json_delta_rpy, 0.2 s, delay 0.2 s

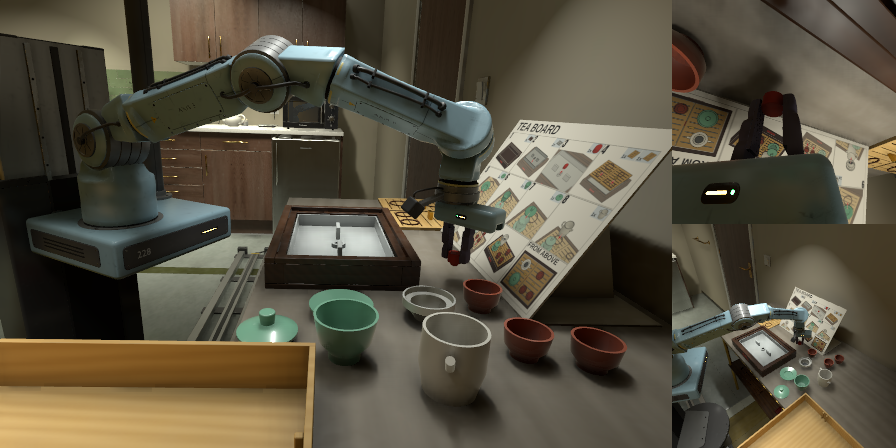R 749 109 870, 0 0 -100, -93 36 0, 22. Base. Camera 855 -548 1098, -42 86 -28, 89 45 3

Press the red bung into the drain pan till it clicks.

{"arm": {"position": {"x": -37.8, "y": 3.1, "z": 14.0}, "rotation": {"roll": 0.0, "pitch": 0.1, "yaw": 0.0}, "grip": 0.00}}
